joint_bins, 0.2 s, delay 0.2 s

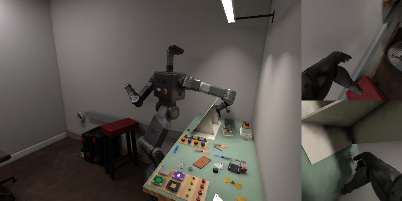R joints 67 49 -92 79 128 -62 -138, 446 -189 878, 34 36 -87, -75 66 -2, 72, tips 15 -12 123, 15 105 124, 6 43 74, -10 40 66, -21 39 59. L joints -47 -3 102 115 89 -103 -69, -101 492 953, 0 0 -100, -100 0 0, 96, tips 15 12 123, 21 -106 124, 4 -106 125, -13 -107 122, -28 -104 102. Torso joints 380. Base. Camera -978 -1172 1463, 52 81 -25, 84 -54 0

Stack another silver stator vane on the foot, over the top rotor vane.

126 127 128 129 126 131 129 191 128 128 128 128 128 128 128 128 128 128 128 128 128 128 128 128 128 128 128 128 128 128 255 128 128 128 128 128 128 128 128 128 128 128 128 128 128 128 128 128 128 128
